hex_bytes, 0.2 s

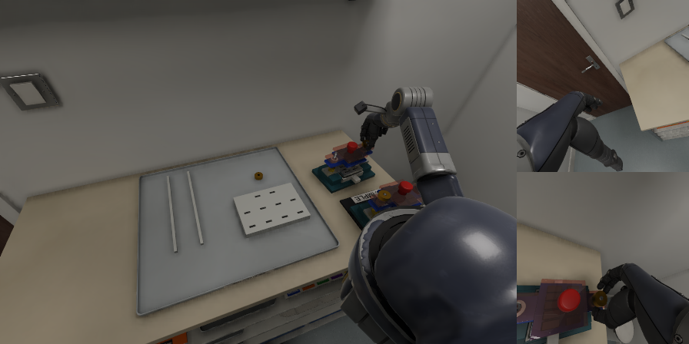R 362 476 634, 0 100 1, 12 -1 99, 33, tips 14 23 124, 24 71 125, 7 70 125, -10 40 66, -22 39 60. L -562 255 -60, 0 100 0, 56 0 -83, 96, tips 15 12 123, 21 -106 124, 4 -106 125, -13 -107 122, -28 -104 102. Base. Head -34 44. Camera 601, 0 70 72, 100 0 0

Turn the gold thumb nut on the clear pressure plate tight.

7FC7F77FF8087FD818A8F8008008008008008008008008008008008008008008007FA7FC803800800800000800800800800800800800800800800800800800800800800800800800800
